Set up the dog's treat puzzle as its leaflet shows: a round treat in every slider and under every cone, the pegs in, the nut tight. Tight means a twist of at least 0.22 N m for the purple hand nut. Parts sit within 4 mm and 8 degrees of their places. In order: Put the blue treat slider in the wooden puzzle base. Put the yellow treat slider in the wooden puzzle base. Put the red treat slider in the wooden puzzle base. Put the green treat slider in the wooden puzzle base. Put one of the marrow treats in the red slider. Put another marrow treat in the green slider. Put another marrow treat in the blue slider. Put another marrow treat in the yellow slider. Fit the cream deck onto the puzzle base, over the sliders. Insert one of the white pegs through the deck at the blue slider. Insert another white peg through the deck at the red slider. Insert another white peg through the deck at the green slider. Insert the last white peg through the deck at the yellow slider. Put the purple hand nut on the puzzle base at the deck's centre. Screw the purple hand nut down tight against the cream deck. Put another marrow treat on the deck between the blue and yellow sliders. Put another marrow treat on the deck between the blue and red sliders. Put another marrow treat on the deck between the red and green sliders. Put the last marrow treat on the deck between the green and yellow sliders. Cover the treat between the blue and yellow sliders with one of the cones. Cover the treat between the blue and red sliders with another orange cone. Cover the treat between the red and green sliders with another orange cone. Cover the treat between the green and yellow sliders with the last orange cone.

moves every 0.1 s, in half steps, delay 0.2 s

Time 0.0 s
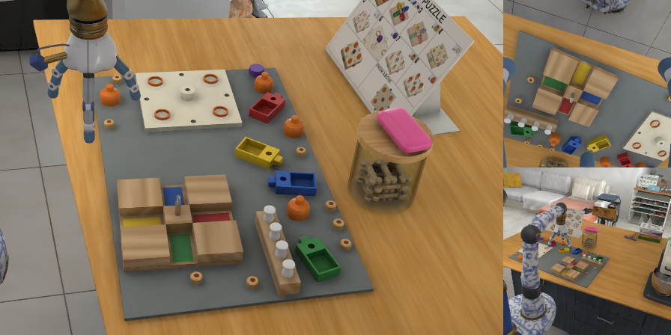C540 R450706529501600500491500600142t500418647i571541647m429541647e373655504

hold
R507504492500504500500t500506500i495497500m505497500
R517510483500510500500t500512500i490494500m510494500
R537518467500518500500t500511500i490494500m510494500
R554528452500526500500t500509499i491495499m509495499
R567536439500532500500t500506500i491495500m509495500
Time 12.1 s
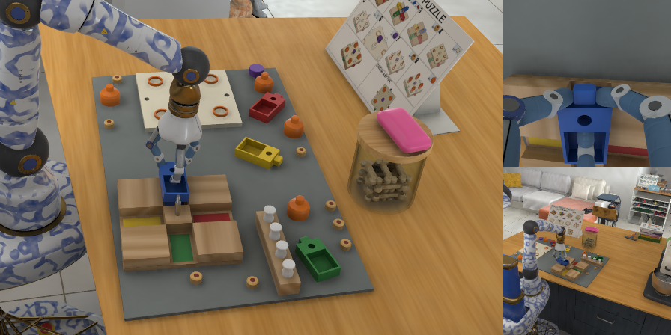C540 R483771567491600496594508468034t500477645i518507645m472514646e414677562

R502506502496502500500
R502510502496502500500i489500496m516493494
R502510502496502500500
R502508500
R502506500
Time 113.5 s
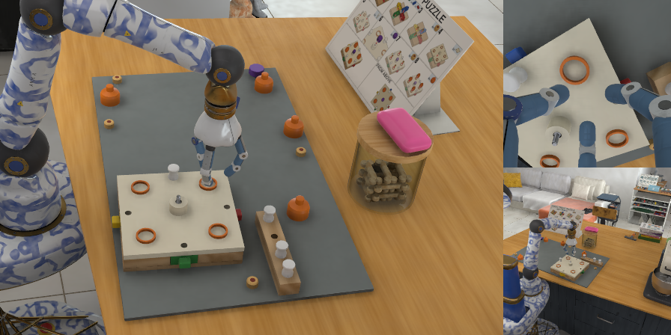C540 R507760553499600499567500426042t500471646i525514646m475515646e428679562

R587506461500498496500
R569516469
R550524478
R529524488
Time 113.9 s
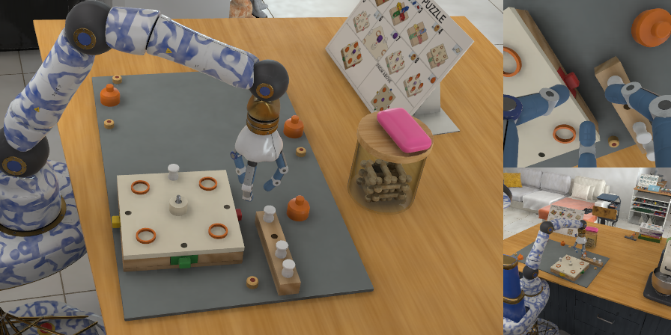C540 R526760544500600499568500427042t500471646i525514646m475515646e447687560

R513520493
R502512498
hold
hold
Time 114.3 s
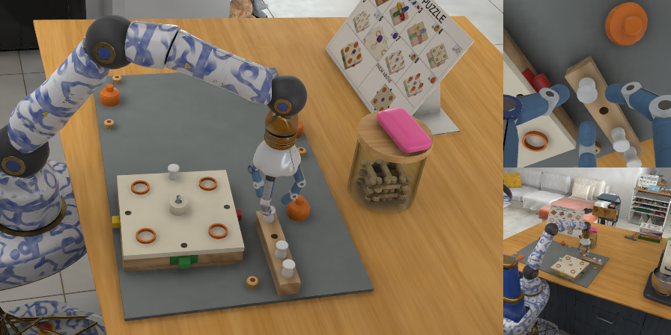C540 R533765541501600499568499427042t500471646i525514646m475515646e454692558

hold
R500510500500498500500t500504500i496498500m503498500
R500522502
R502530502t500504500m503498500
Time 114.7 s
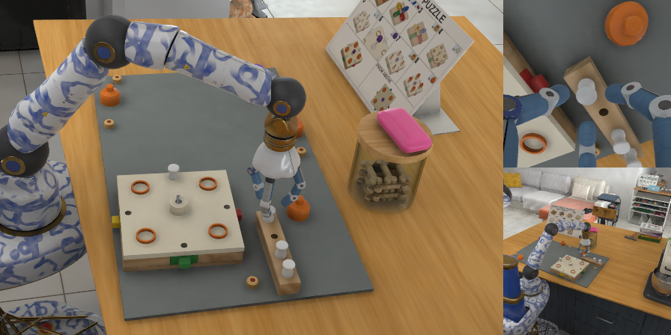C540 R533766541501600499569498427042t500472646i525514646m475515646e454692558

R500532502t500504500i496498500m503498500
R500526500t500504500i496498500m503498500
R500516500t500504500i496498500m503498500
Rt500504500i496498500m504498500
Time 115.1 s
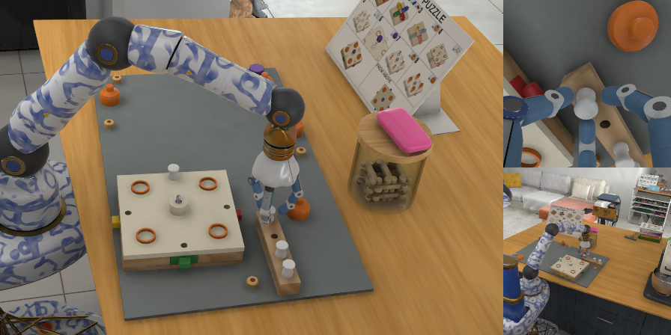C540 R533772541501600499569499428031t500477646i520512646m479512646e455692558

Rt500504500i496498500m504498500
Rt500504500i496498500m504498500
Rt500504500i496497500m504498500
Rt500504500i496497500m504498500
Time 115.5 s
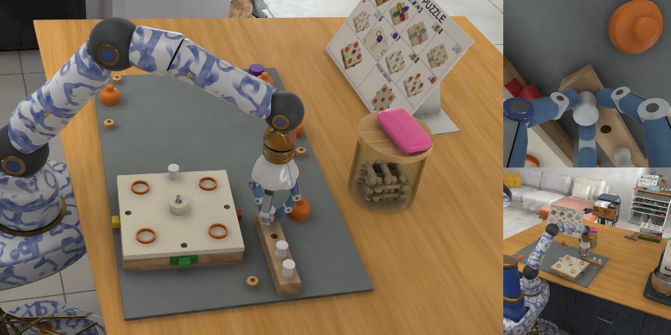C540 R534774541501600499569499428021t500482646i516509646m483510646e455693558

Rt500500501i496497500m499500500
Rt500504498i495497497m505497497
Rt500509495i489494493m512493493
hold
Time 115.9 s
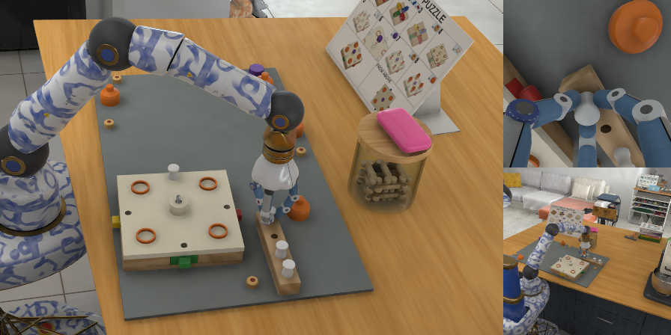C540 R534773541501600499569498428017t500484647i513508647m485509647e455693558

hold
R500490500
R500478500
R500466500t500508496i490494494
